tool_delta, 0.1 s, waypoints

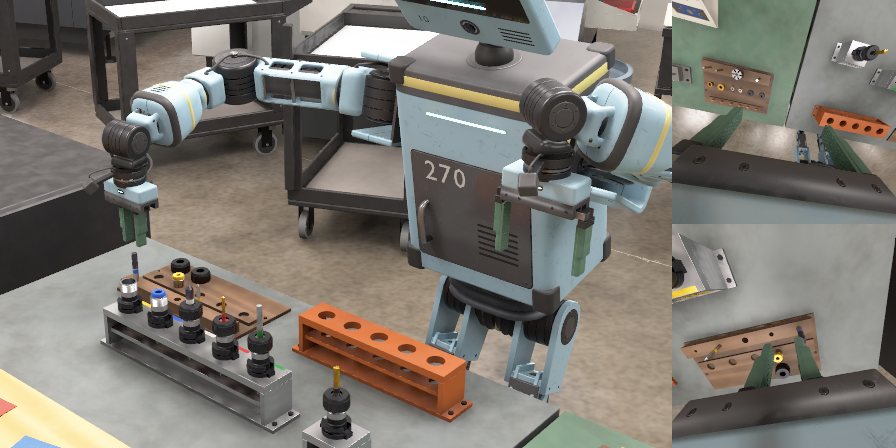R -402 876 1934, 0 100 1, -76 0 65, 30. L 284 620 1319, 0 100 1, -76 -1 65, 110. Base. Camera 1021, 0 40 92, 100 0 0

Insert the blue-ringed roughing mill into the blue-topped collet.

R483529513500501500500 L500500500501501500500 B500500500
